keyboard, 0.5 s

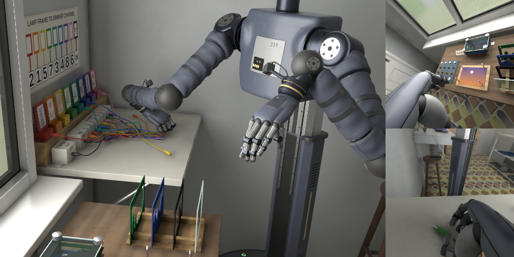R -81 631 1732, 26 87 43, 85 0 -52, 7, tips 17 31 107, 18 63 108, 7 43 74, -10 41 66, -21 39 60. L 185 386 952, 0 100 0, 79 0 61, 96, tips 15 12 123, 21 -106 124, 4 -106 125, -13 -107 122, -28 -104 102. Base. Camera 646, 2 34 94, 100 -5 0

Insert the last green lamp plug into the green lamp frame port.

R> d5 f19 w7
